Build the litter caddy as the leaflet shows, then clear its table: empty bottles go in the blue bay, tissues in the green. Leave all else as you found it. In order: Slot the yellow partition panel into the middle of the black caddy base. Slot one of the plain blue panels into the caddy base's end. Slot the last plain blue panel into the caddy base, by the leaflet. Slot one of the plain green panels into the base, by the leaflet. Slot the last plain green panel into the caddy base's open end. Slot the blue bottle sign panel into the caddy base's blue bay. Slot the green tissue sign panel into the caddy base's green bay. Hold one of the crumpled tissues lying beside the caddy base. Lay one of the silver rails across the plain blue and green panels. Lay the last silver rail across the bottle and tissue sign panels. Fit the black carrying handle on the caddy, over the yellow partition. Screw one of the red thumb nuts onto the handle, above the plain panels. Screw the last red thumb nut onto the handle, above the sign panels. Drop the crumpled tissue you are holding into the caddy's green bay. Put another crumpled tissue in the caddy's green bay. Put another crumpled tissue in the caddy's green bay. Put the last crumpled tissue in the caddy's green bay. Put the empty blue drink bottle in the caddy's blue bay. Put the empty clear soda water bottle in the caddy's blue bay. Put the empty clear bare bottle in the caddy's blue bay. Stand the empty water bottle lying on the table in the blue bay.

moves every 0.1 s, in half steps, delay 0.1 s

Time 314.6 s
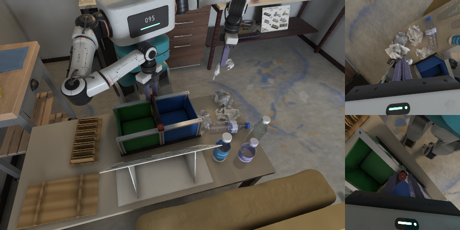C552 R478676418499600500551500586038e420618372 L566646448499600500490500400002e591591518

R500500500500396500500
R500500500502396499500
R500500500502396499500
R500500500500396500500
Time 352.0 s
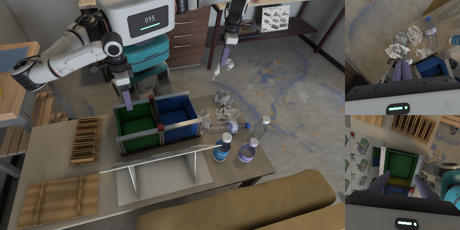C552 R455650389500600501464499593089e385605377 L566646448499600500490499400002e591591518

R456468445500464500500
R456466445500464500500
R456466445500464500500
R456466447499466503500
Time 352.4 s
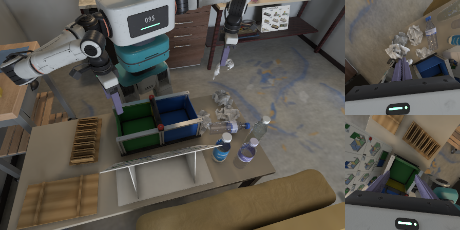C552 R445643377500600501440500580089e376603381 L566646448499600500490499400002e591591518

R460468450498468501500
R465474456498470501500
R474482468498478501500e490490508
R483488479500488500500
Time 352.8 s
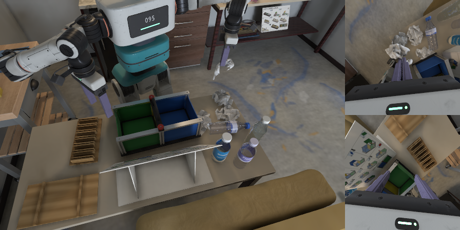C552 R436636367500600500423500564089e371601384 L566646448499600500490499400002e591591518

R492494490500494500500
hold
hold
hold
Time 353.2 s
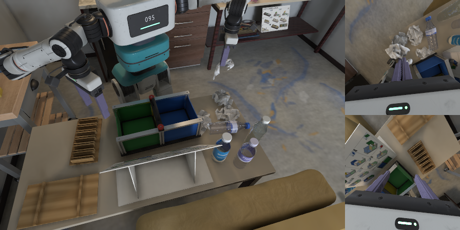C552 R435635365500600500420500560089e370600385 L566646448499600500490500400002e591590518

hold
B501500494
B504500480
L499500498 B508500464
R497502497 B512499450
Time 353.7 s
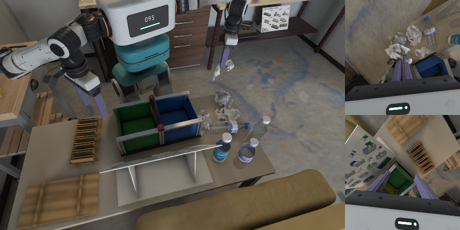C552 R432635365500600500422500562089e368600387 L565646445499600499488499401002e592590514

B514499440
L499500498 B515499434
B515499432
B515499434
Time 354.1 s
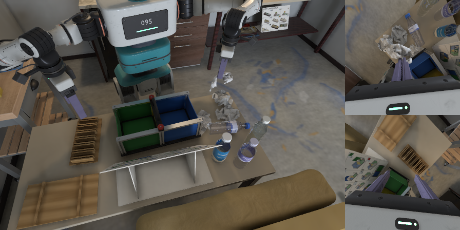C552 R412635366500600500434500575089e353600399 L558646421499600500471500404002e597590485

B513500440
B511500451
R501498502 B508500464
B505499480
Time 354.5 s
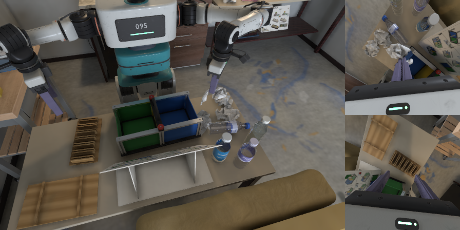C552 R395635371500600500448500585089e341600415 L547646400499600500455500411002e596590454

L501500502
R503500501
hold
R502500499
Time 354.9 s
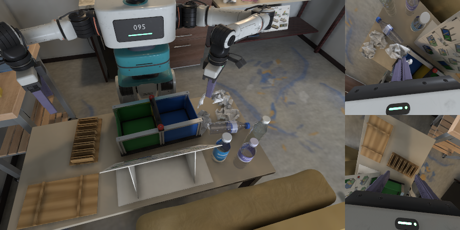C552 R389635373500600500452500588089e339600418 L543646395499600500451500413002e595590449

L500500500
hold
hold
hold
L484494498
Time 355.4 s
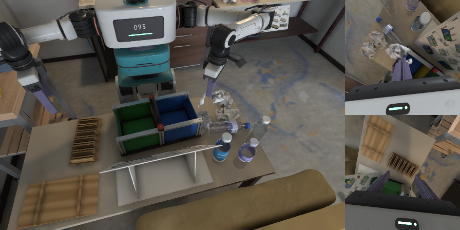C552 R390635373500600500452500588089e339600418 L543646395499600500451500413002e595590449

L464486496500502500500
L438476491
L420468490500502500500
L408464488500504500500
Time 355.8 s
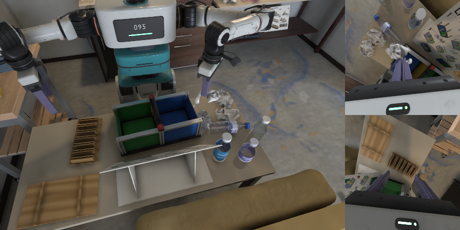C552 R390635373500600500452500588089e339600418 L536643394499600500450500413002e592588443

L402466488500504500500e442466433
L400470487500504500500e435464436
L397476486e429470438
L397484486499504503500e424476443
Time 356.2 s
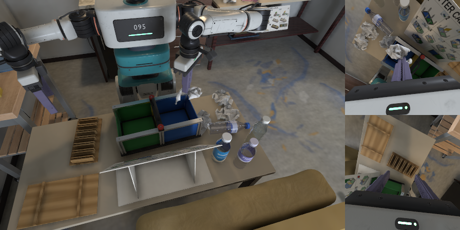C552 R390635373500600500452500588089e339600418 L515636391500600500448500415002e579581428

L397492486499504503500
L395498487500504500500
L394502485500504500500
L394504485498504501500
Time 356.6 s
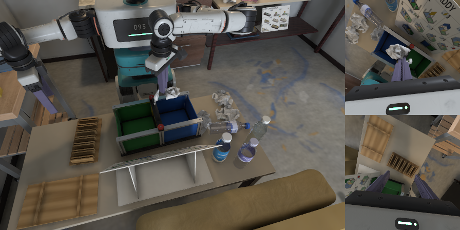C552 R390635373500600500452500588089e339600418 L492634388500600501446501416002e561577415

L395506487499504503500
L397510486499504503500
L403522486498504501500
L424548488
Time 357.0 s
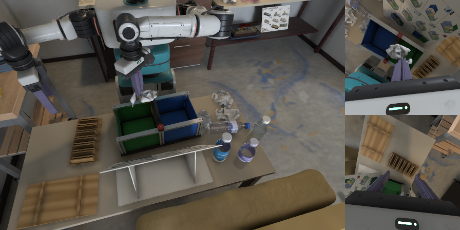C552 R390635373500600500452500588089e339600418 L471635385500600501444501417002e539576408

L448572494498502501500
L474590495
L492602497e498542490
L499604498
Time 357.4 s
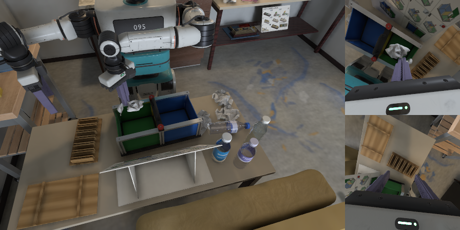C552 R390635373500600500452500588089e339600418 L456650383501600500442500418002e528583404

L502600499
L501590502
L500578500
L500572500
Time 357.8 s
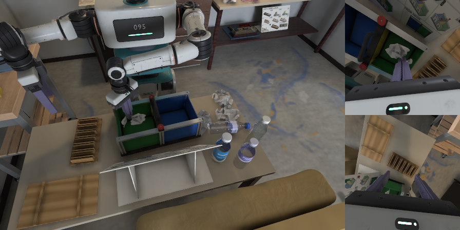C552 R390635373500600500452500588089e339600418 L456672383500600500442500418002e528593402

L500572500
L502572499
L502572499
L500572500
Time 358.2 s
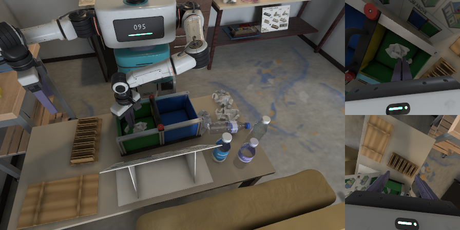C552 R390635373500600500452500588089e339600418 L456688383500600500442500418002e526602402

L500568500
L499554498
L500536500
L500524500
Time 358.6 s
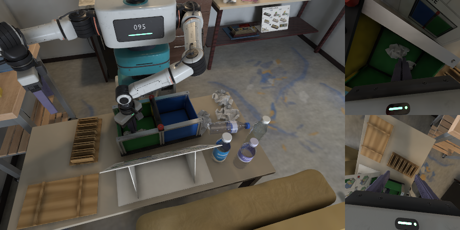C552 R390635373500600500452500588089e339600418 L456702383500600500442500418002e524610403

hold
hold
hold
L500500500500500500540
L500500500500500500540
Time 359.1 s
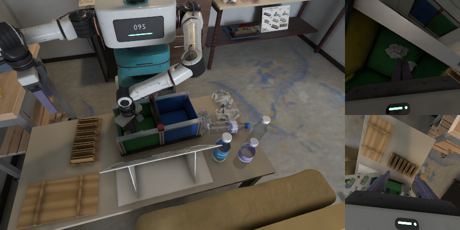C552 R390635373500600500452500588089e339600418 L456705383500600500442500418002e524612403

L500500500500500500540
L500500500500500500540
L500500500500500500522
hold
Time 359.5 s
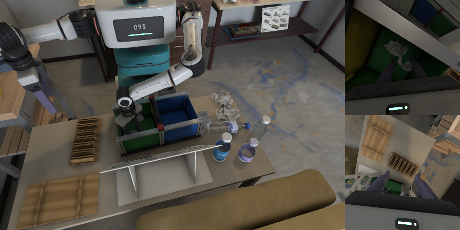C552 R390635373500600500452500588089e339600418 L456705383500600500442500418056e524612403

hold
hold
L500480500
L500458500
L500430500
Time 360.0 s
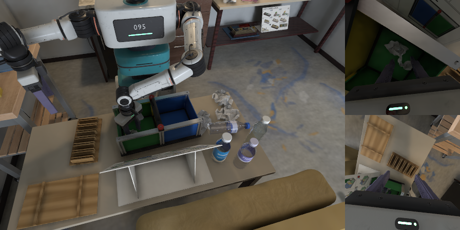C552 R390635373500600500452500588089e339600418 L456702383500600500442500418056e524611403

L500410500
L500398500
L501392502
L506392504
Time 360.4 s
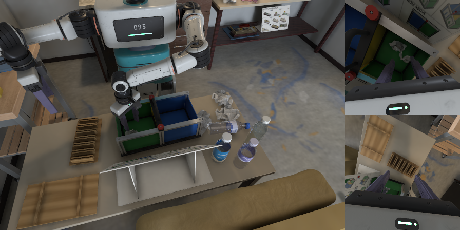C552 R390635373500600500452500588089e339600418 L456682383500600499442499418056e527600402

L516394508502502499540
L535404518503504501500
L555418527503508501500
L575444536503510501500
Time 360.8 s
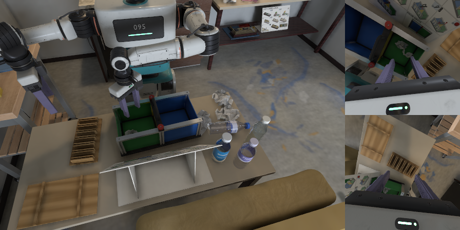C552 R390635373500600500452500588089e339600418 L461659386499600500440499420056e533588404

L589468543503510501500
L597492546503510501500e601494534
L598508548505512502500e602502542
L599514550505512502500
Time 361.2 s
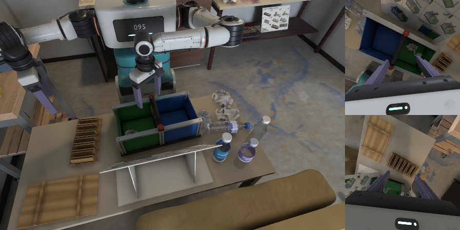C552 R390635373500600500452500588089e339600418 L481653395497600501434499425096e553584410

L599516550504512500500
L598518548504512500500
L600518548504512500500
L600516549504512500500
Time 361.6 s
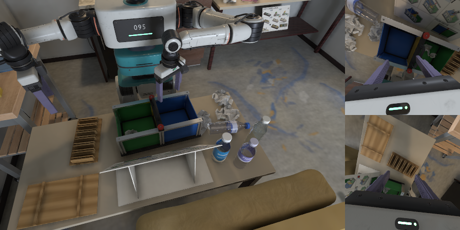C552 R390635373500600500452500588089e339600418 L502656406496600503427499431096e575587422

L599516550504512500500
L599516550504512500500e572522607
L599516550504512500500e563518617
L598516548504512500500e550518620
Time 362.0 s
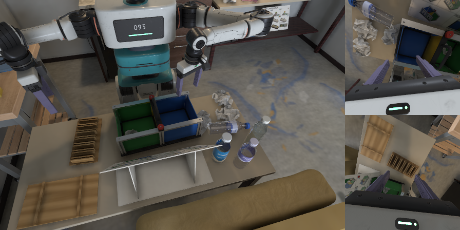C552 R390635373500600500452500588089e339600418 L524659417495600506421499438096e593593444

L598516548504512500500
L597516551504512500500
L597514551504510500500
L598514553504510500500
